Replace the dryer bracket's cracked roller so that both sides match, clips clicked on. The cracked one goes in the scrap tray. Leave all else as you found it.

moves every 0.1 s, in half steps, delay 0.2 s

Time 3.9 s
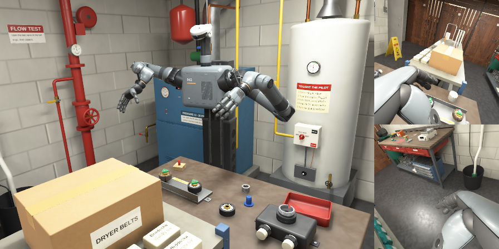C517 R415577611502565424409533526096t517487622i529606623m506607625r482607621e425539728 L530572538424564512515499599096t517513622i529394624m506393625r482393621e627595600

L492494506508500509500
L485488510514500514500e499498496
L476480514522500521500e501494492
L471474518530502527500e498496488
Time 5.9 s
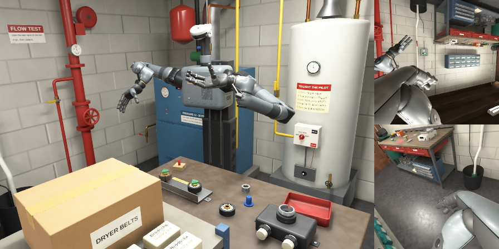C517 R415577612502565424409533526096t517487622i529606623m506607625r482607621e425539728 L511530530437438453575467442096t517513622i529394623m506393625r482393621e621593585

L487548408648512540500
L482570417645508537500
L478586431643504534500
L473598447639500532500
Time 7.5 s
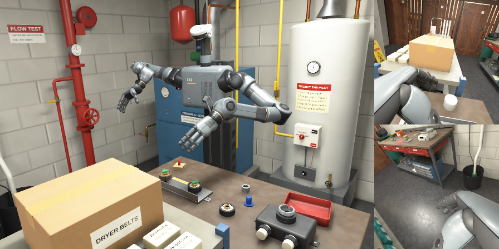C517 R415577611502565424409533526096t517487622i529606623m506607625r482607621e425539728 L495599512433572520530501596096t517513622i529394623m506393625r482393621e611590570

L501506504506498498500
hold
hold
hold
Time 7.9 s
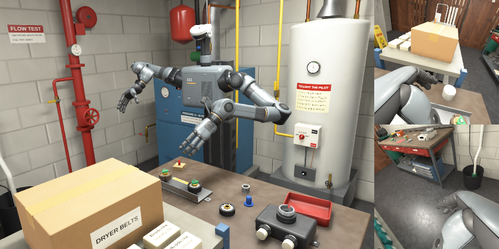C517 R415577612502565424409533526096t517487622i529606623m506607625r482607621e425539728 L495602514434571525527491596096t517513622i529394623m506393625r482393621e611590570

hold
R503500497495502494500
R511500494489504483500
R515500490480508472500
R522498485473514460500
R528492480465518446500e506530513
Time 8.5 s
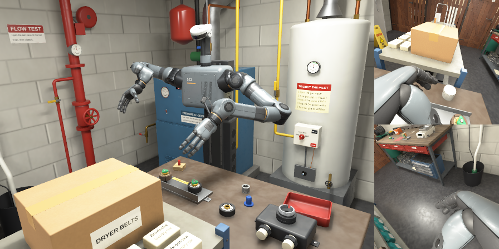C517 R416577611503563422411537526096t517487622i529606623m506607625r482607621e425539729 L495602514434571525527491596096t517513622i529394623m506393625r482393621e611589569

R533484474456524433500e505542516
R532472469449528418500e508548517
R528456467445532403500e508554514
R518442465441536388500e509562511
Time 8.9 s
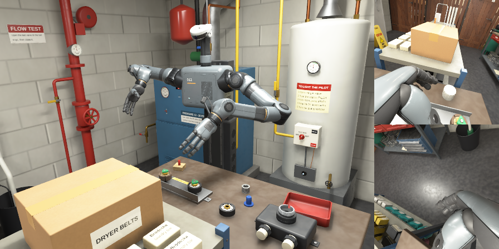C517 R422575606512536407437575521096t517487622i529606623m506607625r482607621e426545731 L495602514434571525527491596096t517513622i529394623m506393625r482393621e611589569

R505428465437540374500e508576507
R486420470435542359500
R464420478437540345500
R441428484437536332500
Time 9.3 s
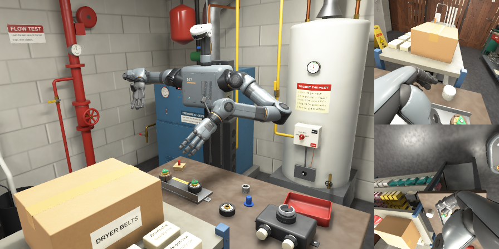C517 R426561598494488401514598488096t517487622i529606623m506607625r482607621e428558733 L495602514434571525527491596096t517513622i529394623m506393625r482393621e611589569

R423448487439530323500
R411476485443524315500
R406512478447518309500
R414550464451512306500
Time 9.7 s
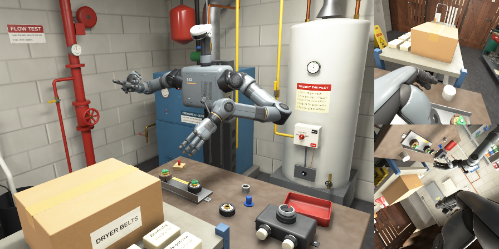C517 R413546595445485418582511443096t517487622i529606623m506607625r482607621e429575730 L495602514434571525527491596096t517513622i529394623m506393625r482393621e611589569

R436586446458508308500e511590427 L500500500
R468614425466504311500e508578421
R508634408477502318500
R549634391494498340500
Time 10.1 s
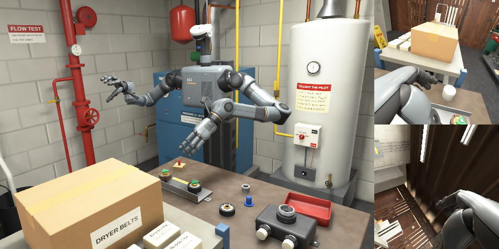C517 R395558588455539419506411454096t517487622i529606623m506607625r482607621e431594718 L495602514434571525527491596096t517513622i529394623m506393625r482393621e611589569

R578608383510494382500
R595576388521490424500
R603556402527486447500
R607546416530484461500
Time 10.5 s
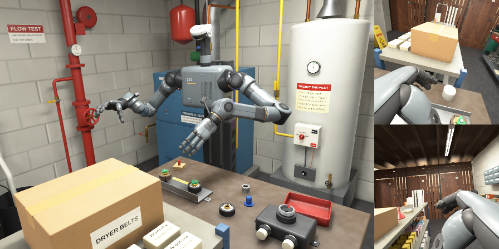C517 R403582568509553415424449461096t517487622i529606623m506607625r482607621e432607697 L495602514434571525527491596096t517513622i529394623m506393625r482393621e611589569

R611540431529482469500e487490413
R607534445530482476500e490486424
R595528459527484483500e493486434
R583522472523486487500e496486444
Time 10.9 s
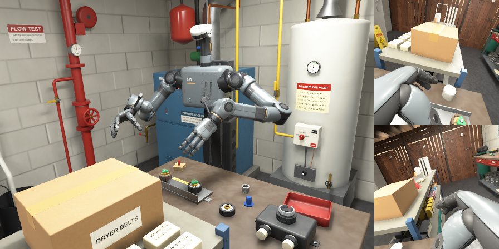C517 R429596547541559431417493445096t517487622i529606623m506607625r482607621e429607677 L495602514434571525527491596096t517513622i529394623m506393625r482393621e611589569

R567518482519488492500e498488456
R551510490516490495500e499490467
R532506495510494497500e498492478
R514504499
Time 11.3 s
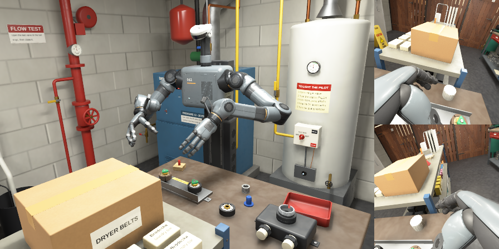C517 R448601540554565447423512437096t517487622i529606623m506607625r482607621e428605665 L495602514434571525527491596096t517513622i529394623m506393625r482393621e611589569

R504502499
hold
hold
hold
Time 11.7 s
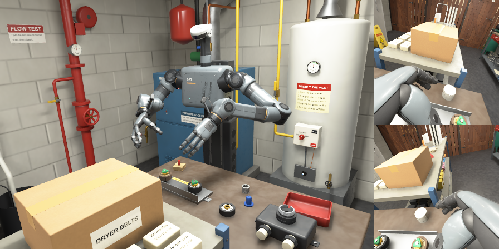C517 R452602540556567451425516436096t517487622i529606623m506607625r482607621e428604662 L495602514434571525527491596096t517513622i529394623m506393625r482393621e611589569

Rm500495500r500499500
Rm500471496r502482501
Rm500447478r504452490
Ri500499500m500448461r505438462
Rm500469457r503457451
Rr501483463
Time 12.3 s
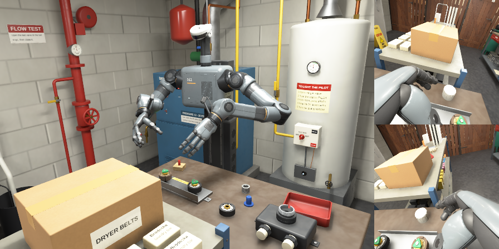C517 R452602540556567451425516436087t517487622i529606623m506575619r484584621e428604662 L495602514434571525527491596096t517513622i529394623m506393625r482393621e611589569

Rr500498481
Rm500499496r500500492
Rr500500495
Rm500500499 Lm500505500r500501500
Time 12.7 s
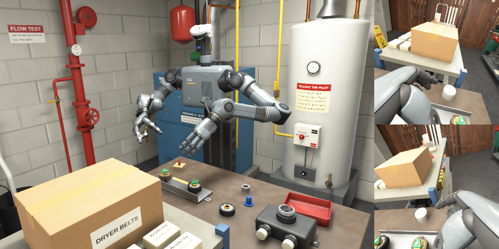C517 R452602540556567451425516436071t517487622i529605624m506544576r487540572e428604662 L495602514434571525527491596096t517513622i529394623m506393625r482393621e611589569

Lm500529496r502518501
Lm500553478r504548490
Li500501500m500552461r505562462
Lm500531457r503545451
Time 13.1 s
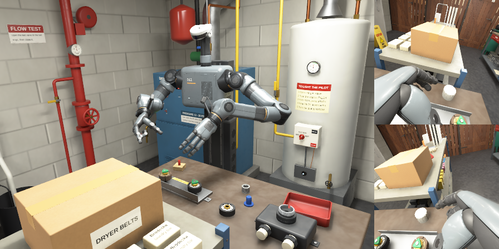C517 R452602540556567451425516436071t517487622i529605624m506544575r487540567e428604662 L495602514434571525527491596096t517513622i529394623m506403624r482398622e611589569

Lr501518462
Lr500503483
Lm500501496r500501494
Rt500502501i499494502 Lt500498501i499506502r500499495
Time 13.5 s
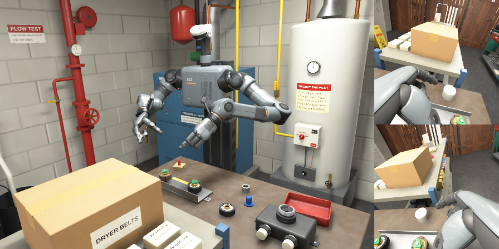C517 R452602540556567451425516436071t517487622i529605624m506544575r487540567e428604662 L495602514434571525527491596071t517513622i529395624m506455582r487460580e611589569

R502504499t500507502i499487502 L493510503t500493502i499510502m500500499
R505512496t500511502i499485501 L484524505500502503500t500489502
R506516495t500511501i499489500 L478532508t500492501
R508516494t500512500i499491499 L475534507500502500500t500495500i500503499
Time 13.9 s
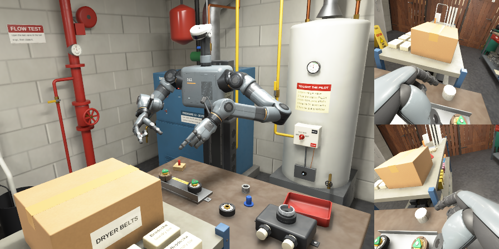C517 R452602540556567451425516436065t517490623i528599625m506544575r487540567e428604662 L495602514434571525527491596065t517510623i528401625m506456575r487460567e610590569

R508514494t500510500i499489500 L476536509t500497500
R506514495t500511500i499488500 L476534509500502500500t500496500i500503500
R506516495500502500500t500511500i499489500 L476534509t500482501i499516501m500500498r500500498
R506516495t500509500i500495500 L476536509t500499500i500503500m500500501r500499500
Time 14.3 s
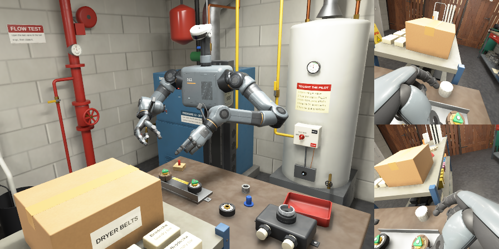C517 R454606538556567451425516436043t517504624i527583625m506544575r487540567e430605661 L490610516434571526528491595053t517501624i528407625m506456575r487460567e607594570

R508514494t500508500i500496500 L476536509500502500500i501496499m500500501r500500501
R508514494t500500499i500495499 L475534507r500500501
R506516495t501518497i498478494m500500498r500500498 L478532508
R506516495t500502500i500501500m500500501r500500501 L482528507i500499500
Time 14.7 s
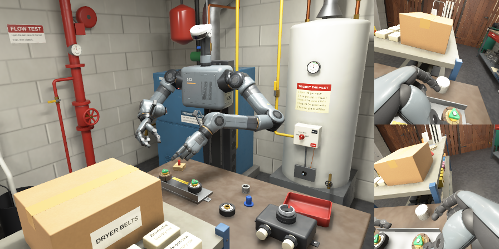C517 R455609537556567451425516436027t517515624i526574625m506544575r487540567e431606661 L485616517434570527529491595041t517494624i527415625m506456574r487459566e603598571

R507514497t500508499i500498500m500499500r500500501 L488516504
R507514497500502500500t499495501i501511503m500500501r500500501
R508516494
R508516494
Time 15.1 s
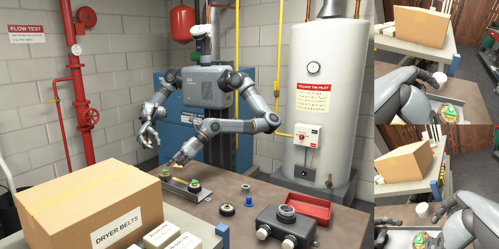C517 R456612536556567451425516436014t517524623i525564623m506544574r487540566e433607660 L481623519435570527530491595050t517499624i528408625m506456575r487460567e599602572

R506514495i500502500
R506514495
R506516495
R506516495
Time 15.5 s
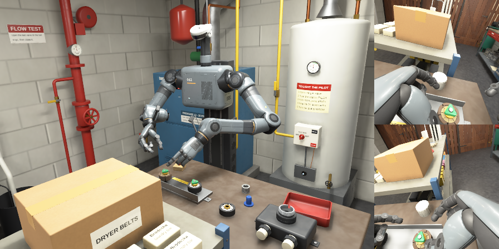C517 R458616535555567450424516437020t517521624i526571625m506544575r487540567e434608660 L481623519434570527530491595050t517499624i528408625m506456575r487460567e599602572

R506514495500502500500
R508514494
R508516494
R508514494
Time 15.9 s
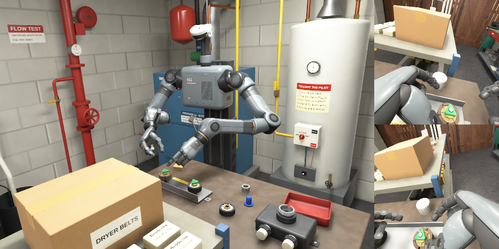C517 R459619533555567450424516437021t517520624i526572625m506544575r487540567e436610659 L481623519434570527530491595050t517499624i528408625m506456575r487460567e599602572

R506514495
R505514496e500500497
R503510497
R502502499
